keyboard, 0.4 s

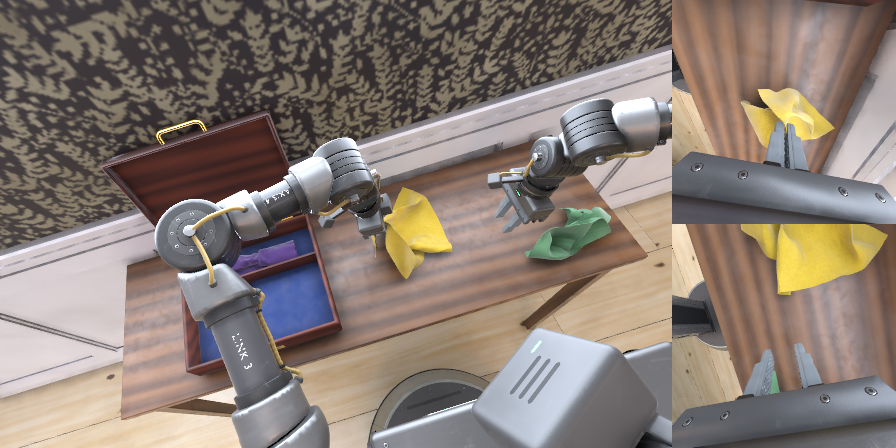R 273 765 415, -23 97 -6, -21 1 98, 30. L -9 729 406, 19 97 13, -11 -11 99, 3. Base. Camera 883, -13 86 49, 99 15 0

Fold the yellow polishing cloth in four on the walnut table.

R> a5 f1 L> a3 r2 s2 q1 x3
